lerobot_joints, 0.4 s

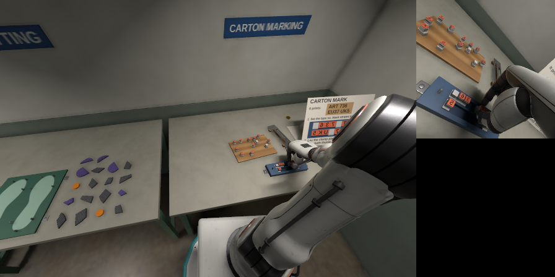R joints 52 11 130 71 31 -135, 451 -328 45, 6 -18 -98, 100 4 5, 4, tips 21 48 176, 23 84 178, 10 62 92, -14 60 82, -31 58 75. Torso joints 463. Base. Camera 20 151 729, 67 -3 -74, -5 -100 0
{"j1.pos": 51.8, "j2.pos": 10.9, "j3.pos": 130.3, "j4.pos": 70.8, "j5.pos": 30.8, "j6.pos": -134.7, "grip.pos": 3, "thumb_x.pos": 21.5, "thumb_y.pos": 48.1, "thumb_z.pos": 176.0, "index_x.pos": 22.6, "index_y.pos": 83.6, "index_z.pos": 177.9, "middle_x.pos": 9.6, "middle_y.pos": 62.4, "middle_z.pos": 92.0, "ring_x.pos": -13.8, "ring_y.pos": 59.7, "ring_z.pos": 82.3, "little_x.pos": -30.8, "little_y.pos": 57.6, "little_z.pos": 74.6, "t1.pos": 463.2, "forward.pos": 0.0, "left.pos": 0.0, "turn_left.pos": 0.0}

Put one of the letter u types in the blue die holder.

{"j1.pos": 49.6, "j2.pos": 8.2, "j3.pos": 127.7, "j4.pos": 59.2, "j5.pos": 32.9, "j6.pos": -122.5, "grip.pos": 12, "thumb_x.pos": 21.5, "thumb_y.pos": 37.5, "thumb_z.pos": 177.0, "index_x.pos": 21.3, "index_y.pos": 95.6, "index_z.pos": 177.9, "middle_x.pos": 8.6, "middle_y.pos": 61.7, "middle_z.pos": 99.8, "ring_x.pos": -13.8, "ring_y.pos": 58.2, "ring_z.pos": 91.1, "little_x.pos": -30.0, "little_y.pos": 55.7, "little_z.pos": 81.2, "t1.pos": 463.2, "forward.pos": 0.0, "left.pos": 0.0, "turn_left.pos": 0.0}
